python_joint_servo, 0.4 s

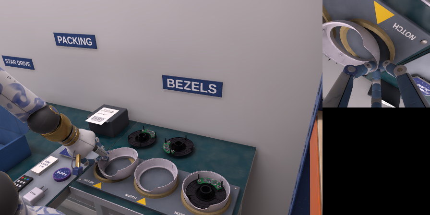R joints -48 36 -54 144 -16 -10 -36, 435 -103 41, 40 -39 -83, 55 83 -13, 5, tips 0 -10 147, 8 5 147, -10 6 147. Torso joints 500. Base. Camera -236 -281 557, 88 -3 -47, -6 -100 -6
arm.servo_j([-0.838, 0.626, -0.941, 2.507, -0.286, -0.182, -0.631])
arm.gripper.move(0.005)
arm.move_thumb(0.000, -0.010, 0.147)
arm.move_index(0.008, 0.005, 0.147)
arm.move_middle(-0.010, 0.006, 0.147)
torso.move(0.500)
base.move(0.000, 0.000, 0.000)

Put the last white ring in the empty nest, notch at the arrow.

arm.servo_j([-0.834, 0.627, -0.938, 2.504, -0.287, -0.182, -0.631])
arm.gripper.move(0.021)
arm.move_thumb(0.000, 0.016, 0.131)
arm.move_index(-0.016, -0.011, 0.126)
arm.move_middle(0.017, -0.010, 0.126)
